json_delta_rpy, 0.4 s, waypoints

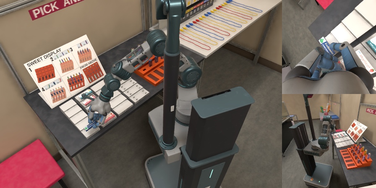R 186 488 921, -12 55 -82, 43 -72 -54, 0, tips 0 23 127, 17 0 160, 0 -18 94, -19 0 161. Base. Camera -615 425 1875, 68 -18 -71, -31 -95 -6

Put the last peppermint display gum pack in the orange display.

{"arm": {"position": {"x": 38.1, "y": -44.1, "z": 10.0}, "rotation": {"roll": -4.8, "pitch": -7.2, "yaw": 8.9}, "thumb": {"thumb_x": 0.0, "thumb_y": 5.3, "thumb_z": -6.2}, "index": {"index_x": -15.0, "index_y": 0.0, "index_z": -7.4}, "middle": {"middle_x": 0.0, "middle_y": -5.2, "middle_z": 1.4}, "ring": {"ring_x": 14.4, "ring_y": 0.0, "ring_z": -6.5}}, "base": {"forward": 0.0, "left": 0.0, "turn_left": 0.1}}
